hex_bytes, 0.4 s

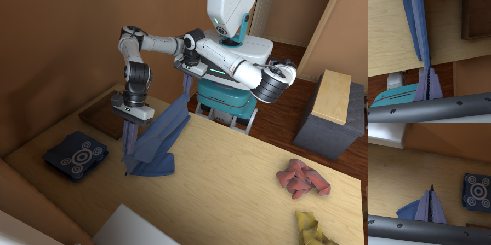R -190 518 387, -22 90 -37, -87 -1 50, 6. L 12 519 723, -10 98 18, -86 -17 49, 4. Base. Camera 690, 0 71 70, 100 0 0

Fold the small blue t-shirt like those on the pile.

8008F07F9800800800F1D7FE8F08207A07F5808FEB800800800
